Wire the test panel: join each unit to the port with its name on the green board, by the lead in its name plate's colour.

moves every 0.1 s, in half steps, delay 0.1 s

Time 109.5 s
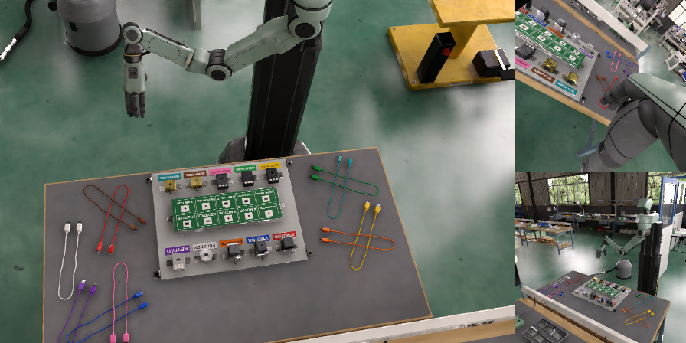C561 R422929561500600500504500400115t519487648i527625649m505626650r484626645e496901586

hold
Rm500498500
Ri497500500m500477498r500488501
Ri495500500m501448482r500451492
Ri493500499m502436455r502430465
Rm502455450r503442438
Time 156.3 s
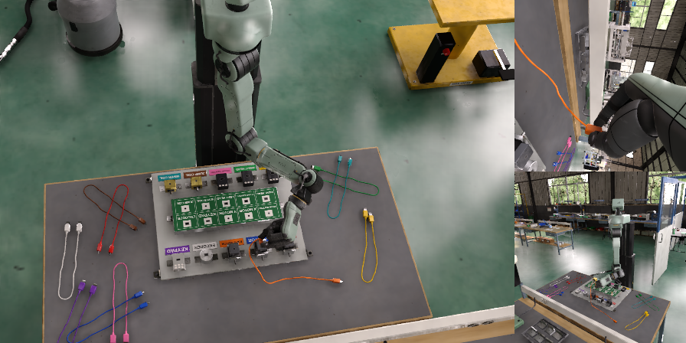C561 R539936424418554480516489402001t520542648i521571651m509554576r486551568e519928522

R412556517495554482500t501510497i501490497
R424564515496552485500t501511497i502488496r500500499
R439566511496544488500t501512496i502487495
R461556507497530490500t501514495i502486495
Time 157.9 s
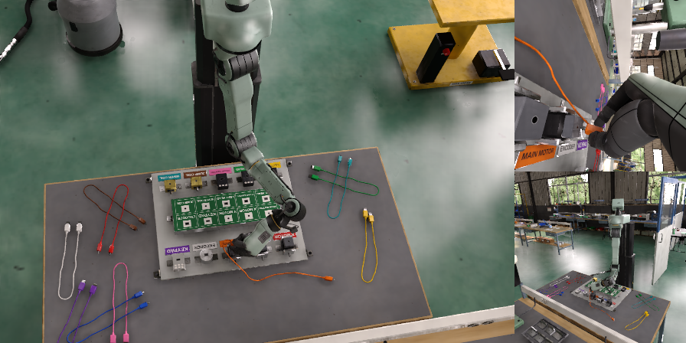C561 R518960428429567520465490407001t520542648i521571651m509554576r486551567e519927518

R500506500
R500506500
hold
hold
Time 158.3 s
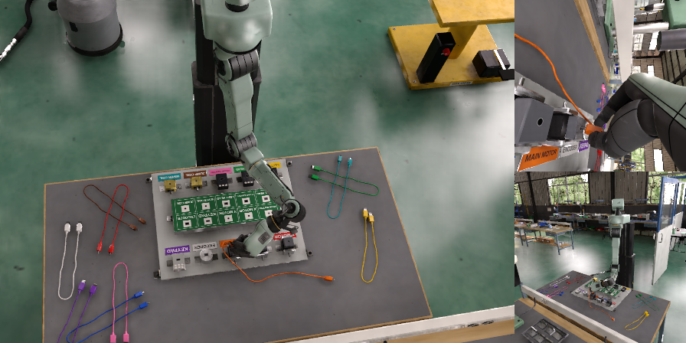C561 R518962428429567519465490407001t520542648i521571651m509554576r486551567e519927518

hold
R502500501
R503500500
R506500499502500501500
hold
R500502500
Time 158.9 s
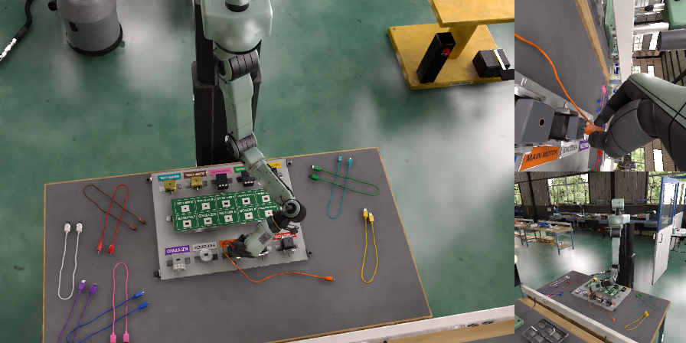C561 R518962428428567520465490407001t520542648i521571651m509554576r486551567e519927517

R493502500
R490502500
R491502499
hold
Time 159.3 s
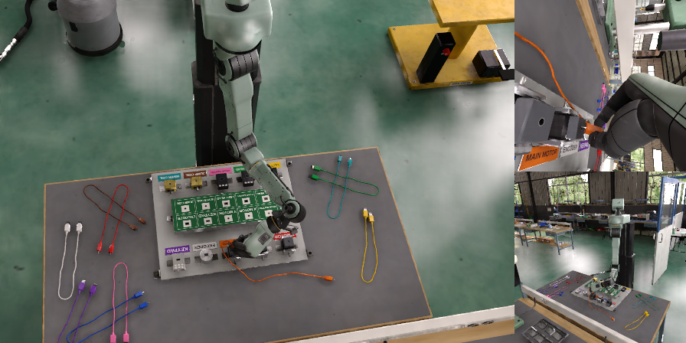C561 R517962428428567520465490407001t520542648i521571651m509554576r486551567e519927517

hold
R504502501
R507504500
R508504499
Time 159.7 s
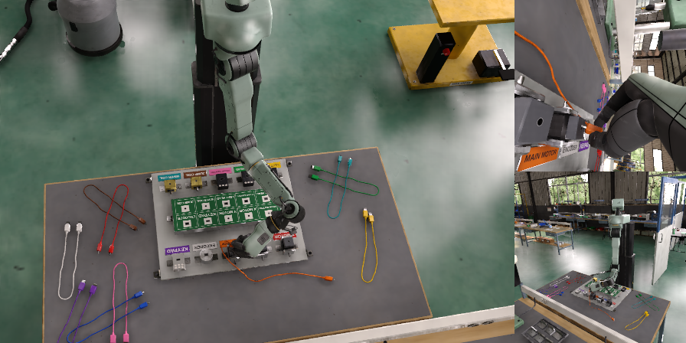C561 R517962428428567520465490407001t520542648i521571651m509554576r486551567e519927517

R510502497
R507500497
R503500500
hold
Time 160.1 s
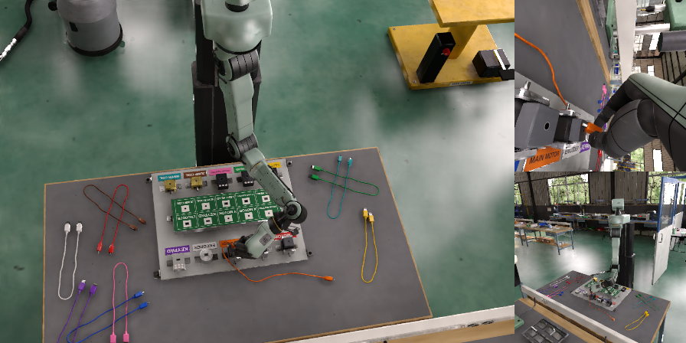C561 R519963427428567520465490407001t520542648i521571651m509554576r486551567e520927516

hold
hold
hold
hold
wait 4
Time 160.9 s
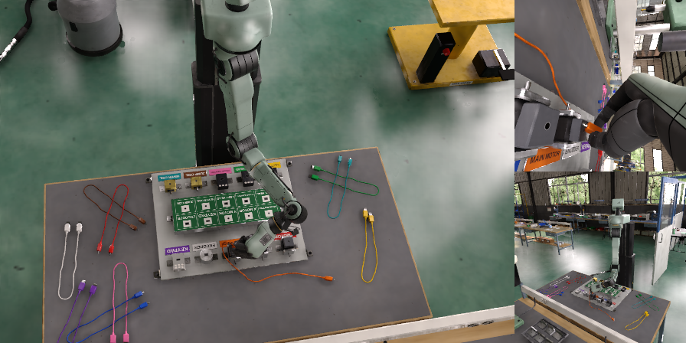C561 R519963427428567520465490407001t520542648i521571651m509554576r486551567e520927516

hold
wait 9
R500502500m500500499
R499504502t501508498i501491497
R499506502
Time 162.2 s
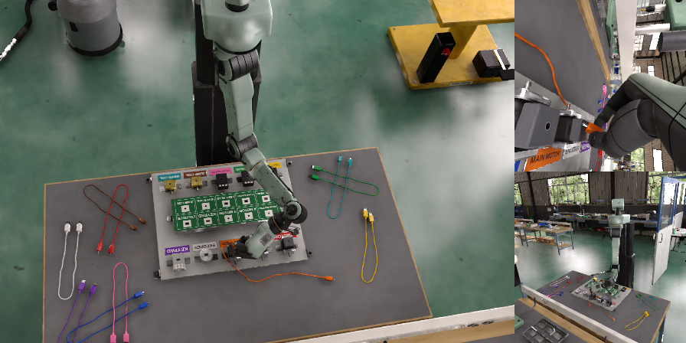C561 R519963427428567520465490407001t520542648i521571651m509554576r486551567e520927516

hold
R500502500
R500502500
hold
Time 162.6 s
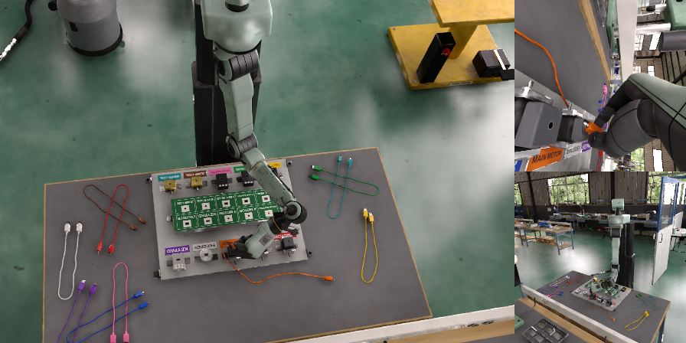C561 R519964427428567520465490407001t520542649i521570650m509554576r486551567e520927517

hold
hold
hold
R500492500
R500486500
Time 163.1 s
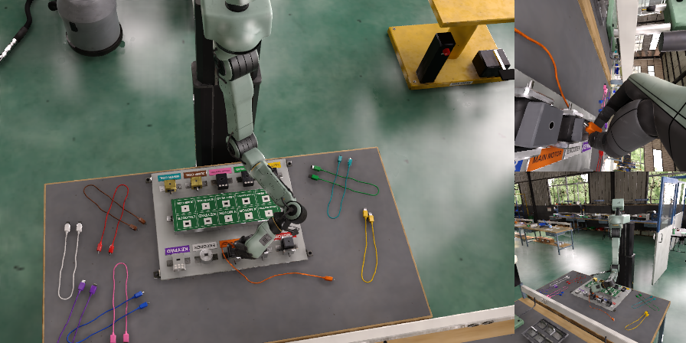C561 R519964427428567520465490407001t520542649i521570650m509554576r486551567e520927517

R500482500
R500482500
hold
hold
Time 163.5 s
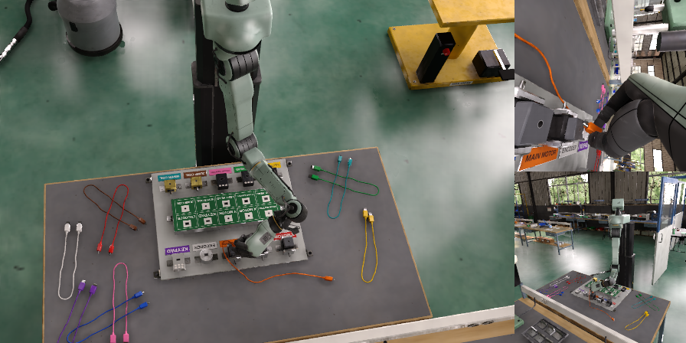C561 R519961427428567520465490407001t520542649i521570650m509554576r486551567e520927517

Rt502511497i502491497
R500498500t502513496i502489497
Rt502515495i502487496
R503494500501498498500t502517494i502484494
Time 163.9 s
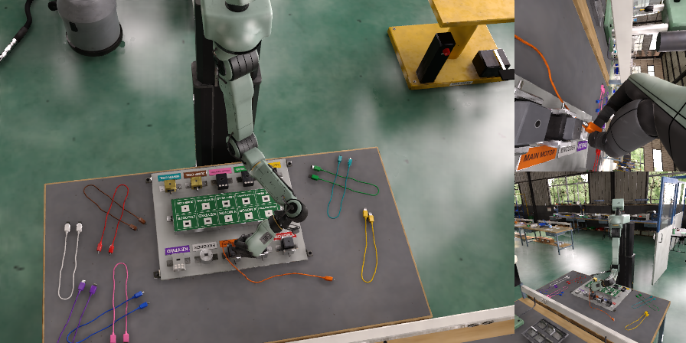C561 R519960427428567520465490407000t520543648i522570651m509554576r486551567e520927517

R507480500503496495500t502518494i503482493
R517464504508490489500
R531450507515480479500
R546444511520472472500
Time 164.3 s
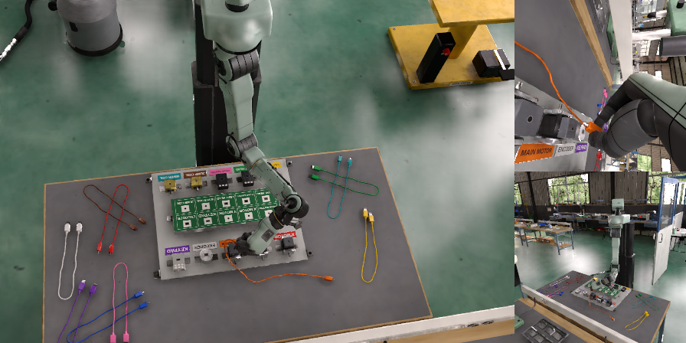C561 R522955428432571519471497404000t521543648i522570650m509554576r486551567e519927517

R560448513523468467500
R568460514525466464500
R574470513526466462500
R576480514526466462500
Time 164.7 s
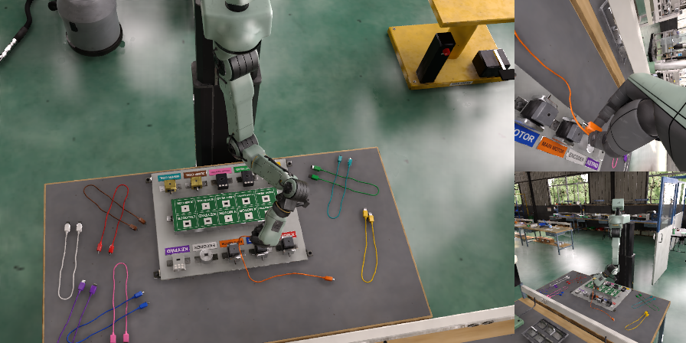C561 R536945431447583517498518402000t521543648i522570650m509554576r486551567e520927515

R578488514526464462500
R578496514526464462500
R580502512526466462500
R580512512526466462500
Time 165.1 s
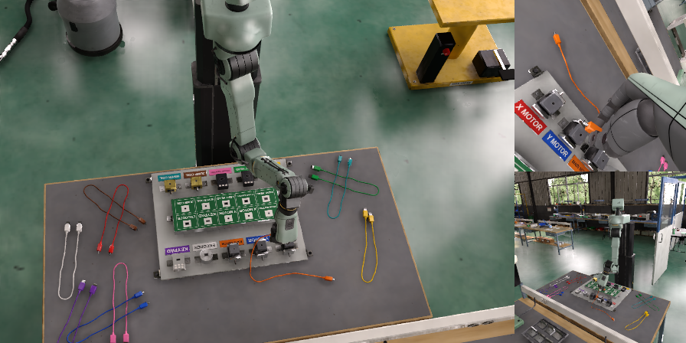C561 R555943434466591522531533411000t521543648i522570650m509554576r486551567e523925510

R578518511526466462500
R575526511526466462500
R574532510528466461500
R571542511528464461500
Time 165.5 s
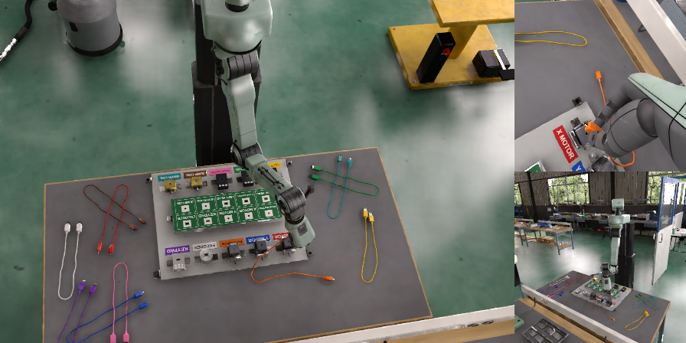C561 R573948437483593534563536431000t521543648i522570650m509554576r486551567e524924504

R567550508525466461500
R559554507524468463500
R545556505523472467500
R538556502521476471500
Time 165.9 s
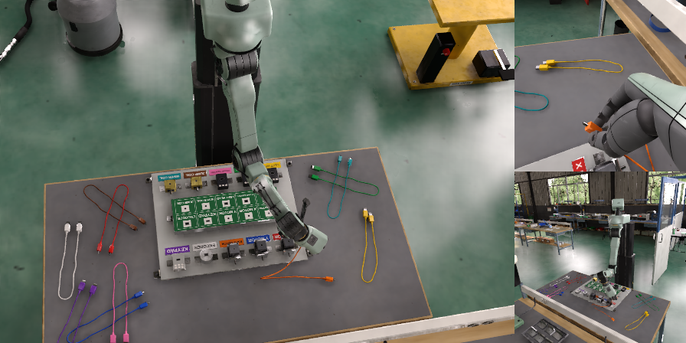C561 R587958440497587549587527458000t521543648i522570650m509554576r486551567e525922498

R528552502517478473500
R519546501513482478500
R513544499514484480500
R512544501513484482500
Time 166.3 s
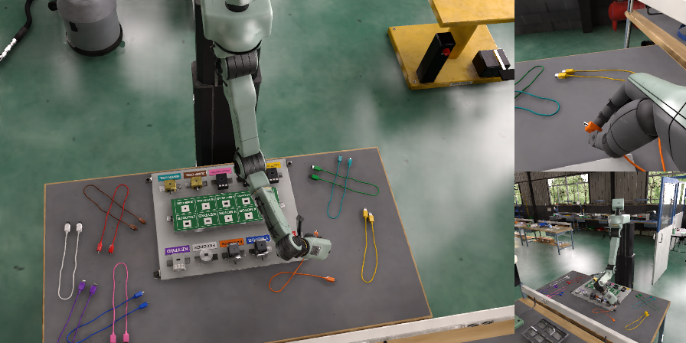C561 R593968441503581558595516474000t521543648i522570650m509554576r486551567e527918490

R510540502510486482500
R507536505508488486500
R504534508508488489500
R504530515507490490500
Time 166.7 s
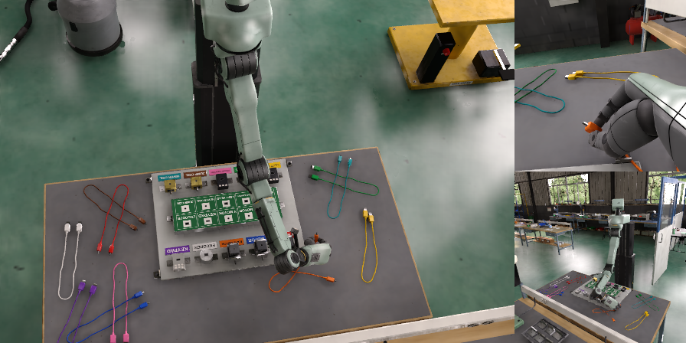C561 R595977442505574567599504488000t521543648i522570650m509554576r486551567e530913481

R504522525505494493500
R504516530t502516495i502485495
R502512528t502510497i501491497
R501508523t502508498i501493498
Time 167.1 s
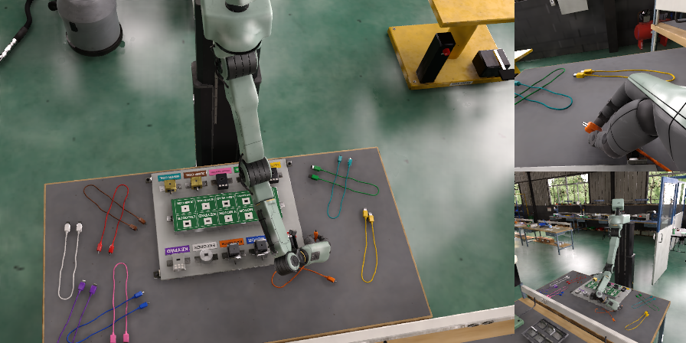C561 R596982447505572569600500492000t521543648i522570650m509554576r486551567e531911479

R501506513501500498500
R499504504t501508498
R500502500500500500500
hold
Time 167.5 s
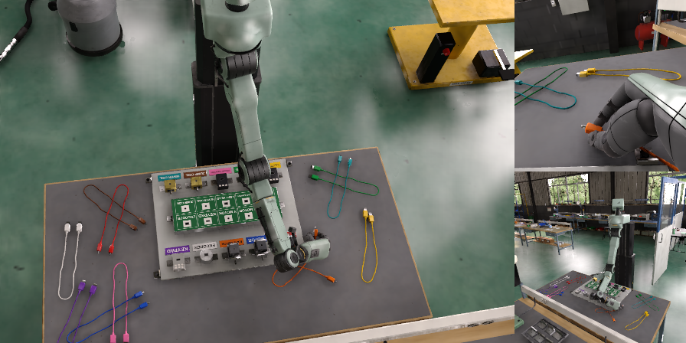C561 R596983450506572569600500492001t521543649i522571651m509554576r486551567e531913482

hold
hold
Rt500504499i500496499
Rt500499500i500501500
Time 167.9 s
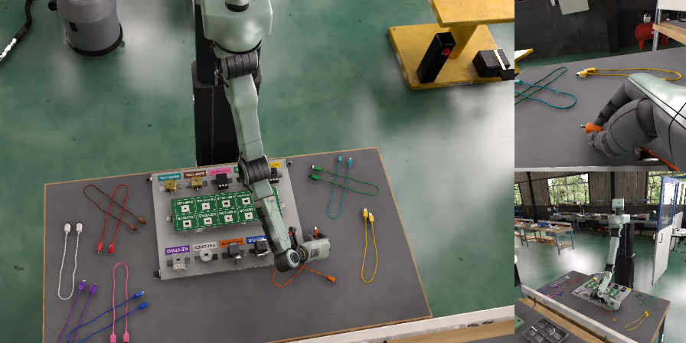C561 R596983450506572569600500492001t521542649i522571651m509554576r486551567e531913482

hold
Rt500499500
Ri500501500
Rt500499500i500502500
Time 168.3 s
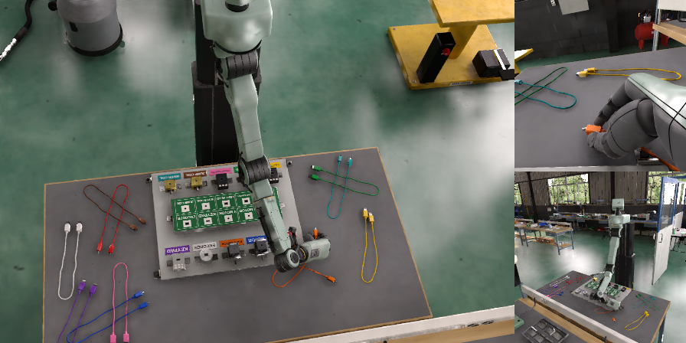C561 R596983450506572569600500492003t521541649i522572651m509554576r486551567e531913482

Rt500495500i499505500m500500501r500499501
Rt499492500i499507500m500499506r500498506
Rt499494500i499505500m500499505r500497508
Rm499499509r500498508
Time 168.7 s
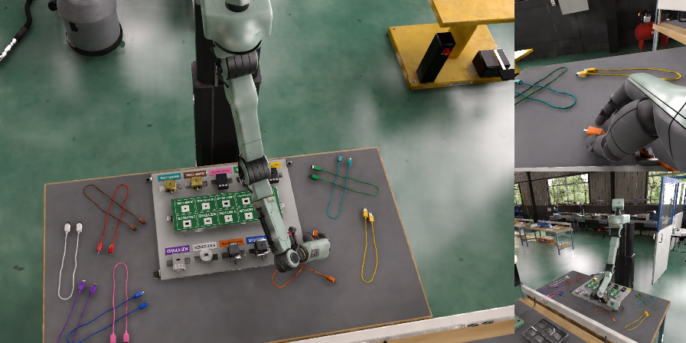C561 R596983450506572569600500492011t520535649i521579651m509553579r486549571e531913482

Rm499500505r500500506
Ri500500499m499501505r500500504
Ri500499499m500500503
Rm500500503
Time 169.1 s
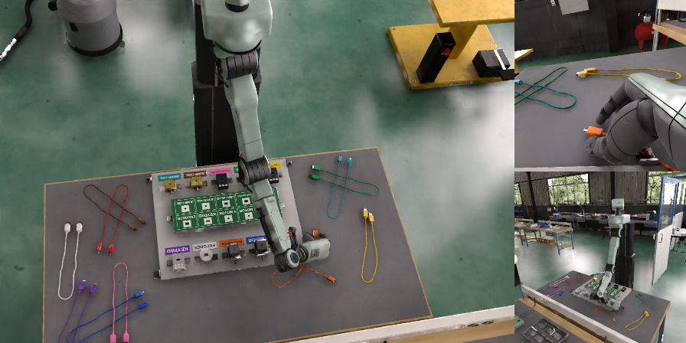C561 R596983450506572569600500492014t520533649i521580651m508553585r486548578e531913482

Rm500500502r500500501
Rm500500502
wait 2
R500494500t500501500i500499500
R498484499t500504499i500497499r500500499
R499470494t500501500i500499500r501500500
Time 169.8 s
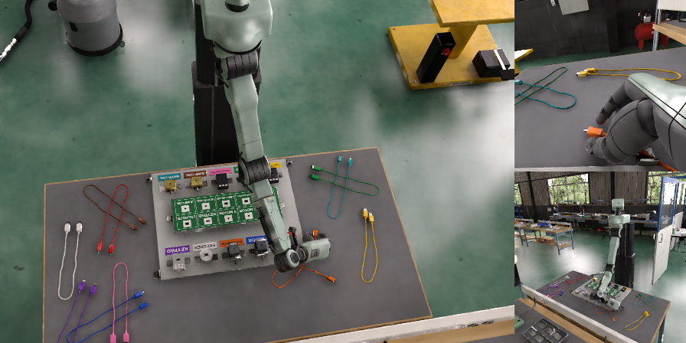C561 R596982450506572569600500492013t520533649i521579650m508552589r486548580e531913482

R499464484t499500500
R496472468500502500500
R495486455500504500500r499500500
R497502459r499500500
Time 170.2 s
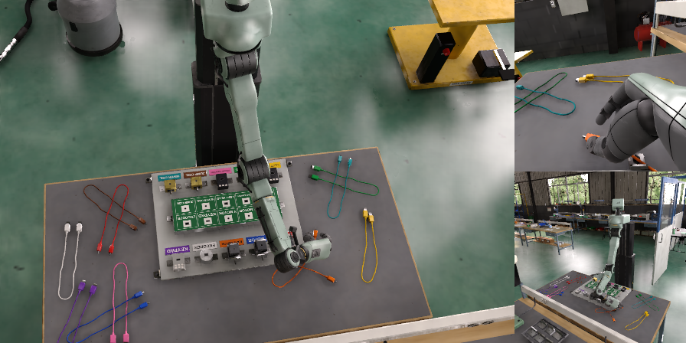C561 R596976446506572569600500491011t520535649i521579650m508552589r487548580e530913481

R496512470500502500500
R498510486500502500500
hold
hold
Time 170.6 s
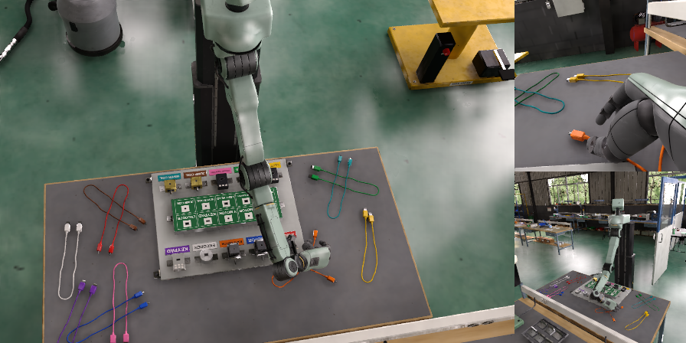C561 R595977439508572569599500489011t519535649i521579650m508552589r486548580e531908474

hold
R501504506
R501506513497502500500
R502510526492504501500
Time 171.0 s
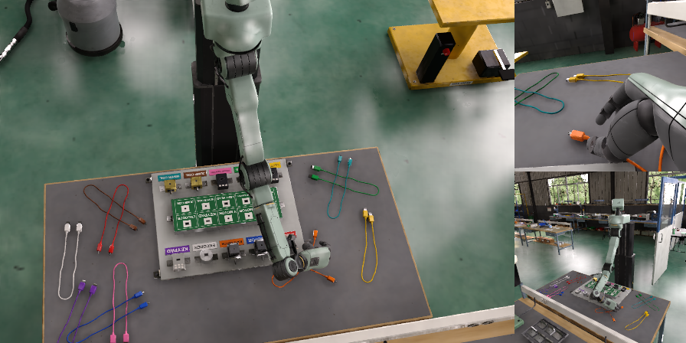C561 R595978440508572569599500489011t519535649i521579650m508552589r486548580e531908474

R502514536489504502500
R501516537492504501500
R501516533492504501500
R503516524
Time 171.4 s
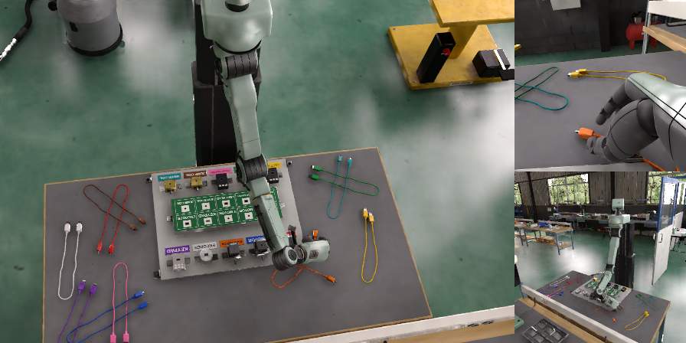C561 R595981446509577564599500486011t519535649i521579650m508552589r486548580e528916486

R501512516497500500500
R500508507
R500506503
Rt500499500
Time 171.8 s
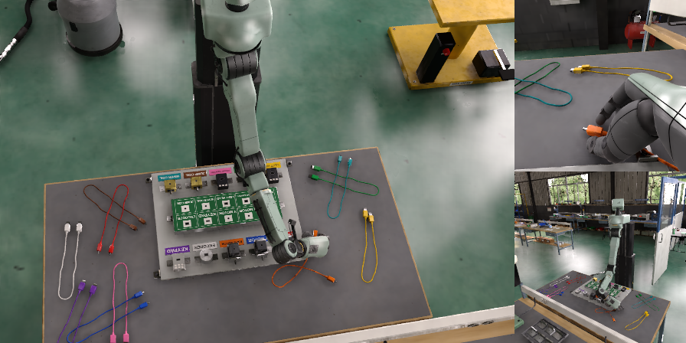C561 R596983450509579561599500485011t520535649i521579650m508552589r486548580e527919491

hold
hold
Rt499503500i500497500
Rt499504500i500496500
Rt499505500i500496500
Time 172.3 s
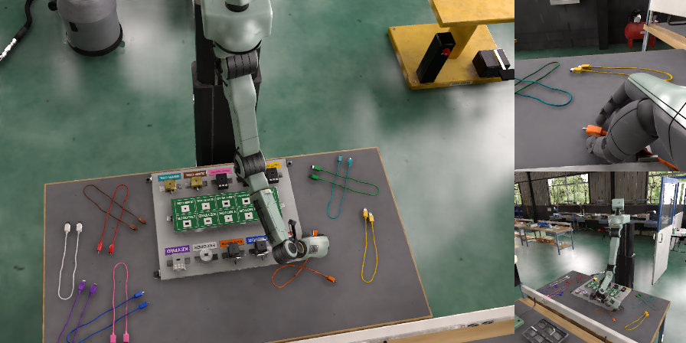C561 R596983450508579561599501486011t520535649i521578650m508552589r486548580e527919491

Rt499505500i500496500
Rt499505500i501496500
Rt499505500i501495500
Rt498506499i500495500
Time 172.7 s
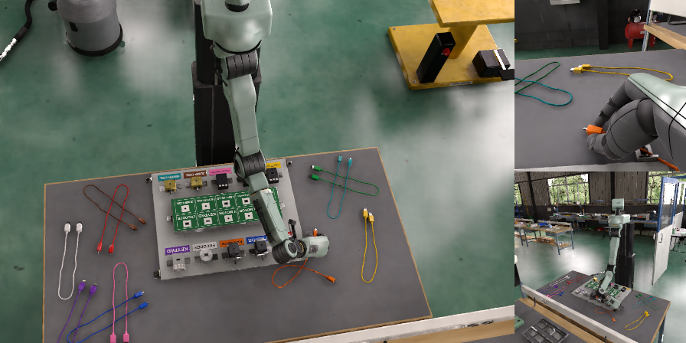C561 R596983450508579561599501486004t521539649i521573650m508552589r486548580e527919491

Rt498507499i500498500
Rt499507498i501496498m500500499r500500499
Rt499512496i502490496m500500497r500500497
Rt500516494i503485494m500500496r500500496
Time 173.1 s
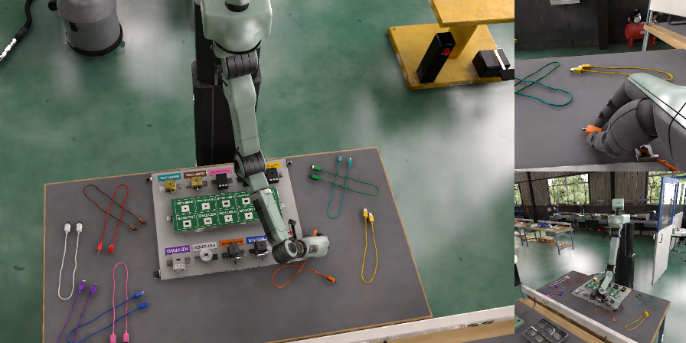C561 R596983450508579561599501486001t521541649i522571650m508552589r486548580e527919491

Ri502485495m500500496
Rm500500496r500500497
Rm500500496r500500497
Rm500500496r500500497
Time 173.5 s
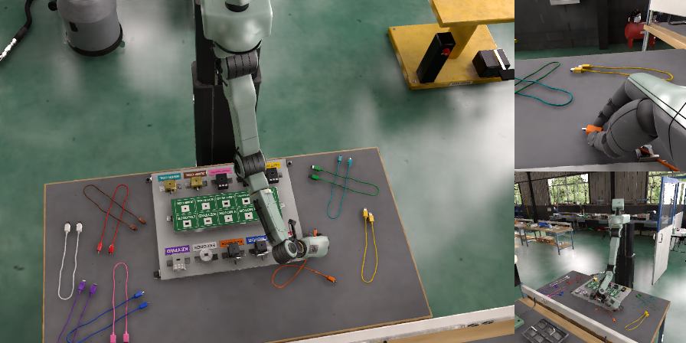C561 R596984450509579561599501485000t522542648i522570650m508552584r486548575e527919491

Rm500500496r500501497
Rm500500496r500501497
R500500500
R500494500m500501497r500501497
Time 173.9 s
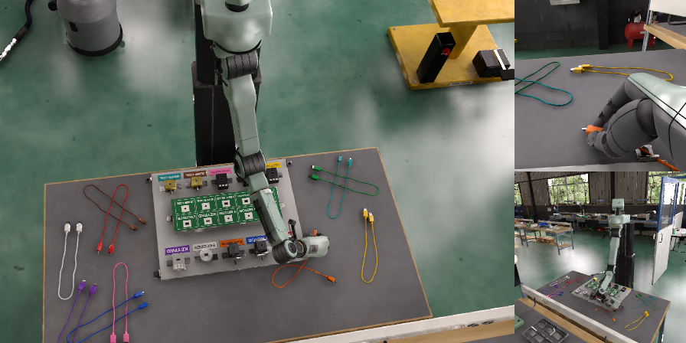C561 R596984450509579561599501485000t521542648i521570650m508553579r486549571e527919491

R498476499496500499500t499512496i502488496
R494454498491498499500t500507498i501492497m500501498r500501498
R486438500485496497500i501493498r500502499
R478430499479492495500t501508498i501491497
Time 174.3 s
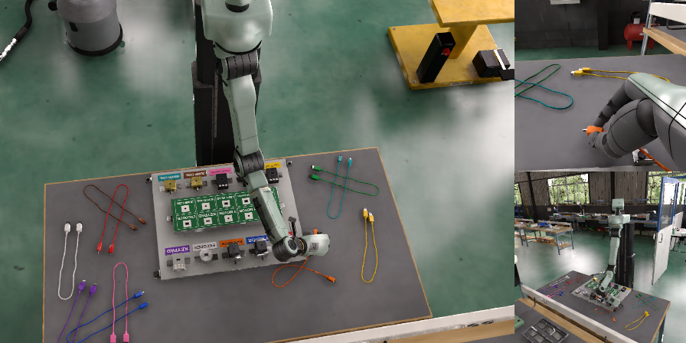C561 R595978450509581558599500486001t520542648i521570650m508554576r486550568e526920494

R474430499473490496500t501511497i502489497
R462428495469490495500t501512497i502487496
R447424492465488495500t502514496i503486495
R432428489462486495500t502515496i502485495
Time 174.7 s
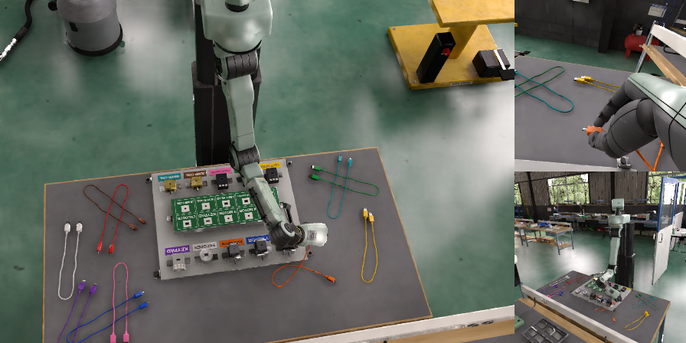C561 R589963448509591541600494493001t520542649i522570650m508554576r486552568e521924502

R417434486459484493500t502515495
R408446482457484494500
R402458480457484494500
R397470479457484494500
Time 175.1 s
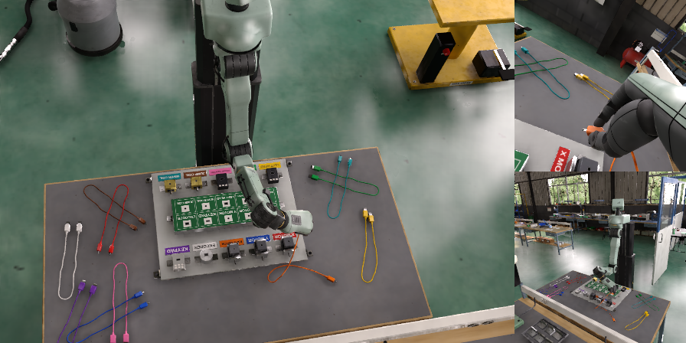C561 R574950445511598514599488504000t520543649i521570650m508554575r486552568e515926509

R393480478457484494500
R391490477455484495500
R391500477455484495500
R391512477456486496500
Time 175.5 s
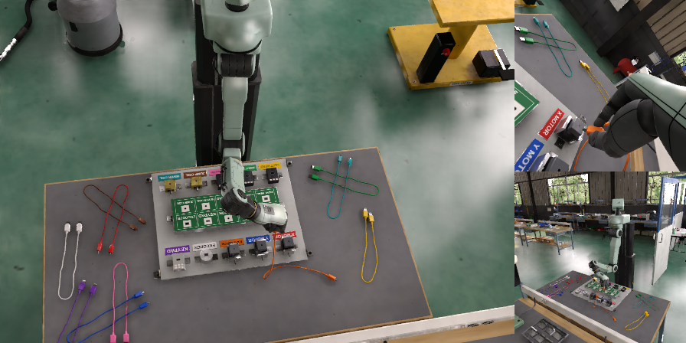C561 R549943438518596478597487522000t520543648i521570650m508554575r486552568e509928516

R393526478456486496500
R402542480456486496500
R415556482457486494500
R438558488465488497500
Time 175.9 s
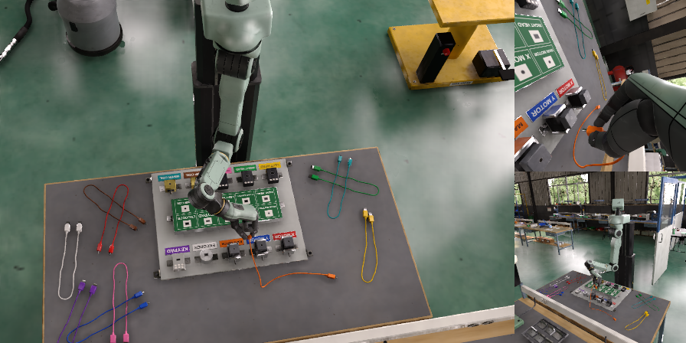C561 R526947432526582449593492536000t520543648i521570650m508554575r486552568e507928523

R463548494476494500500
R483532496486498500500
R494514498t503514496
R498504499499500502500t503511497i502487496
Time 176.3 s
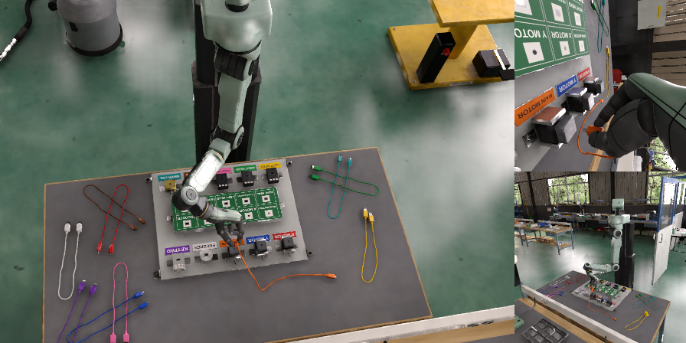C561 R517956430532570437591497542000t520543648i521570650m508554575r486552568e507929527

Rt502507498i501492497
Rt501506498i501494498
Rm500500501
Ri501493498
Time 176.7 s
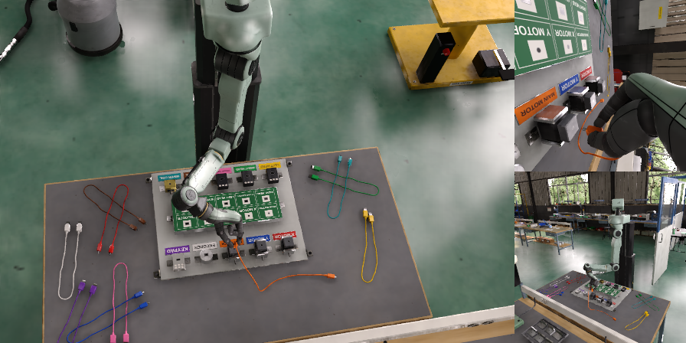C561 R516957429532570436590498543001t521542649i521570650m508554575r486552568e507929527

R500506500503500500500t501507498
R500512500504500498500
R498514499504500498500
R497514500
